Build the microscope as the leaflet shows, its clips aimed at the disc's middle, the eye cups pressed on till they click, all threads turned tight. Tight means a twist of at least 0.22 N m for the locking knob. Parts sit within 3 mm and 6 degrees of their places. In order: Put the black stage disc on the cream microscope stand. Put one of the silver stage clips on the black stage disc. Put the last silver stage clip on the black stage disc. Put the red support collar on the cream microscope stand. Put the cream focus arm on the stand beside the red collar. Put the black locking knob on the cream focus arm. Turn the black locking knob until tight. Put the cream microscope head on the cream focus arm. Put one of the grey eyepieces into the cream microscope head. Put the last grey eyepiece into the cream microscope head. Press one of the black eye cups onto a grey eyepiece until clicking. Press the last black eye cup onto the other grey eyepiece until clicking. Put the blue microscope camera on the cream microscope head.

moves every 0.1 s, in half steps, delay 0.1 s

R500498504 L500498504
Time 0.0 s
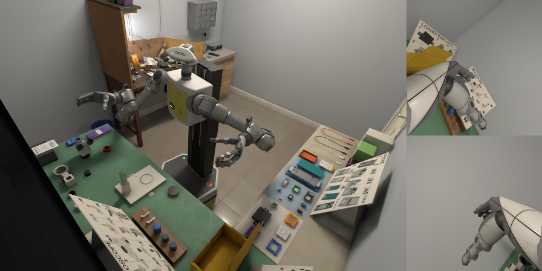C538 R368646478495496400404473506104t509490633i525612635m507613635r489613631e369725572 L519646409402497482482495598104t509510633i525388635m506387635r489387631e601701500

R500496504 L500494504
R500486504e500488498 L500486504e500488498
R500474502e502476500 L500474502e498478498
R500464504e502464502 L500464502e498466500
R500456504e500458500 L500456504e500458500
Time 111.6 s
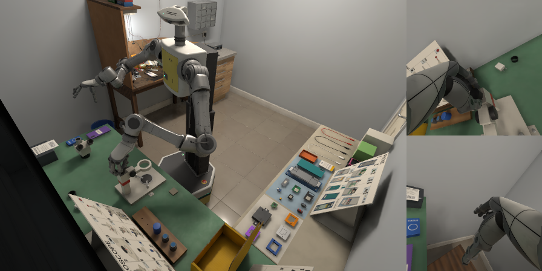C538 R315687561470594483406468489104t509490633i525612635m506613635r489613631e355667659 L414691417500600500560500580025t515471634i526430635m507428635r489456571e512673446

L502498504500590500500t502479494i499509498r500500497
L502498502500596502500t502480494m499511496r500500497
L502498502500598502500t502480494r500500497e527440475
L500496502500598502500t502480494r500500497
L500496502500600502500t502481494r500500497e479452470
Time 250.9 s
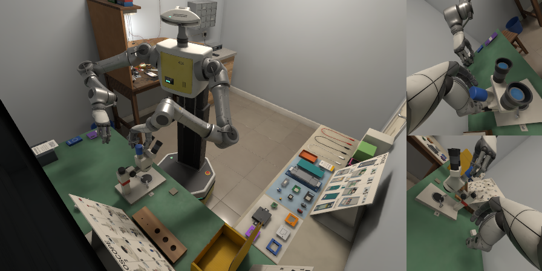C538 R380688464491594467553477419041t514522634i526579635m507579635r489544571e325646576 L432673435483595474589504455043t514479634i526420635m507419635r489456571e535666456

L512446497500498500500
L527442489500496500500
L556448476500490500500
L583462465500486500500
L598470459500484500500
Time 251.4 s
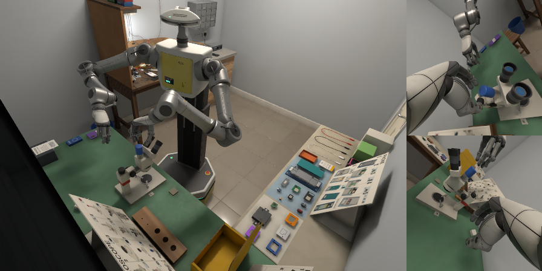C538 R379688464491594467553477419041t514522634i526579635m507579635r489544571e325646576 L441660431484595473592503460043t514479634i526420635m507419635r489456571e543658454

L602474457500484500500e568488517
L600486455500482500500
L600502455500482498500
L598522455498482498500
L592538460498484500500
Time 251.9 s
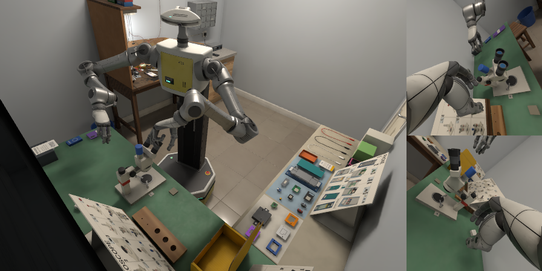C538 R380688464491594467553477419041t514522634i526579635m507579635r489544571e325646576 L468657418488595470597504475043t514479634i526420635m507419635r489456571e564656461

L586554462498484500500
L581566465498486498500
L577572466498486498500e535532546
L573574468498486498500
L567568471498488500500
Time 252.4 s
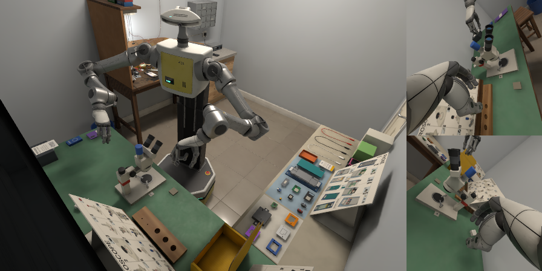C538 R380688464491594467553477419041t514522634i526579635m507579635r489544571e325646575 L491674407492594468599504489043t514479634i526420635m507419635r489456571e577663474

L562560475498490500500
L548546481498492498500
L533532486498494498500
L515516494
hold
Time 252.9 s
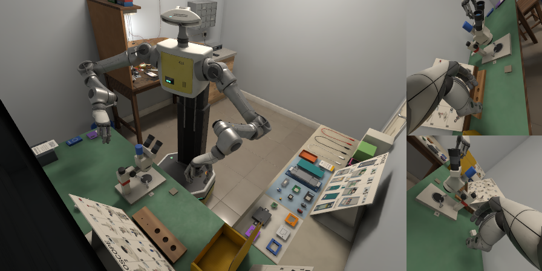C538 R380688464490594467553477419041t514522634i526579635m507579635r489544571e325646575 L504688401495594466600504496043t514479634i526420635m507419635r489456571e581667481

hold
L500496504500498500500
hold
hold
L498498502
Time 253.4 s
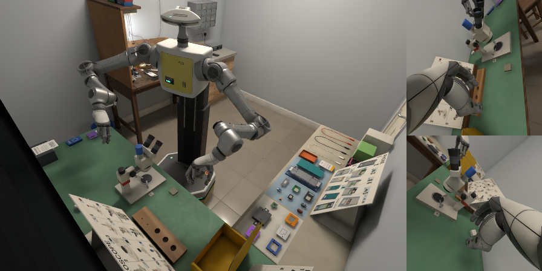C538 R380688464490594467553477419041t514522634i526579635m507579635r489544571e325646575 L504688401495594466600504497043t514479634i526420635m507419635r489456571e581667481

hold
L498498502
L496498502
hold
hold
hold
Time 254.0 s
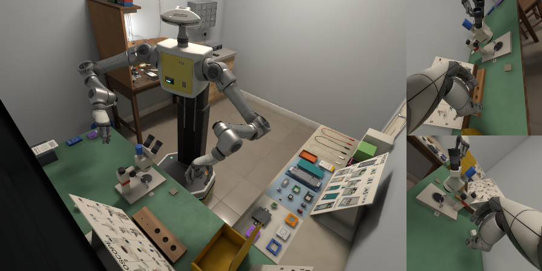C538 R380688464490594467553477419041t514522634i526579635m507579635r489544571e325646575 L504688401495594466600504497043t514479634i526420635m507419635r489456571e581667481

hold
hold
hold
hold
hold
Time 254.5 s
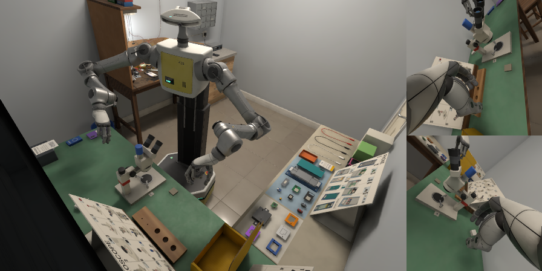C538 R380688464490594467553477419041t514522634i526579635m507579635r489544571e325646575 L504688401495594466600504497043t514479634i526420635m507419635r489456571e581667481

hold
hold
hold
hold
hold
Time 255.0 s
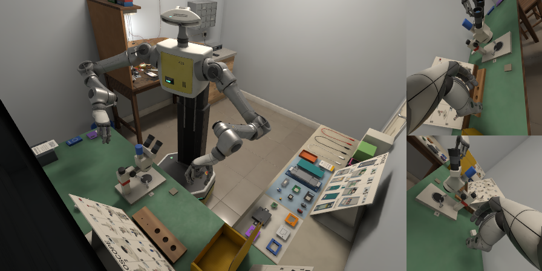C538 R380688464490594467553477419041t514522634i526579635m507579635r489544571e325646575 L504688401495594466600504497043t514479634i526420635m507419635r489456571e581667481

done
